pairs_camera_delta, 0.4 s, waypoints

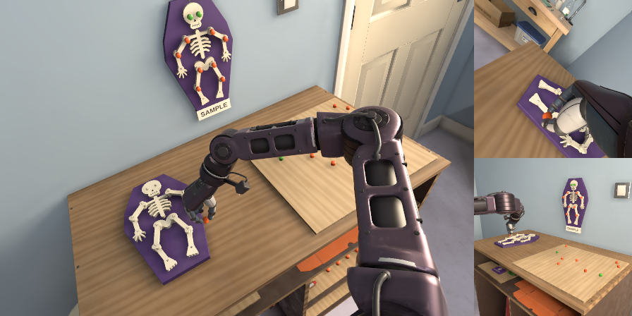R -78 144 658, 14 71 69, -91 36 -19, 4, tips 13 27 105, 13 50 105, 5 37 60, -8 34 53, -18 34 48. Base. Camera 640, -13 -71 -69

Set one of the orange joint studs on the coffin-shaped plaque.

position x=-116 y=+35 z=+0 rotation rx=+0.3 ry=-0.2 rz=+0.4 grip=-4 thumb thumb_x=+0 thumb_y=+3 thumb_z=-1 index index_x=+0 index_y=-2 index_z=-1 little little_x=+0 little_y=+0 little_z=+0 | base forward=+0 left=+0 turn_left=+0.0
